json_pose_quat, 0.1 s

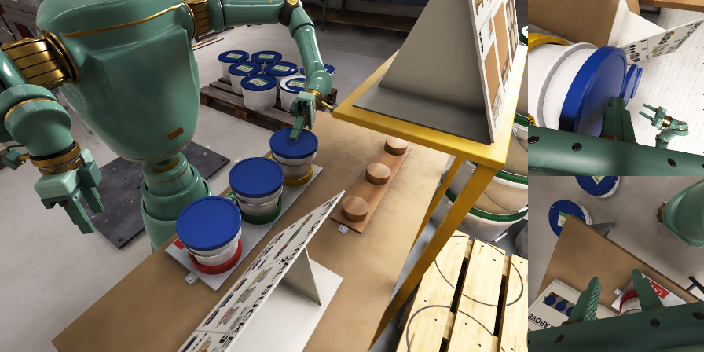R 369 -360 1017, 9 -9 -99, -71 69 -13, 46. L 507 150 966, 17 -92 -36, 6 -35 93, 0. Base. Camera 856 -422 1432, -46 57 -68, 80 60 -4
{"right": {"position": [0.369, -0.360, 1.017], "rotation": [0.025, -0.390, 0.919, -0.061], "gripper": 0.046}, "left": {"position": [0.507, 0.150, 0.966], "rotation": [0.565, 0.820, 0.073, 0.053], "gripper": 0.000}, "base": [0.000, 0.000, 0.000]}

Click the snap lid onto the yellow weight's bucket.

{"right": {"position": [0.371, -0.360, 1.017], "rotation": [0.024, -0.390, 0.919, -0.061]}, "left": {"position": [0.507, 0.151, 0.972], "rotation": [0.559, 0.824, 0.073, 0.052]}}
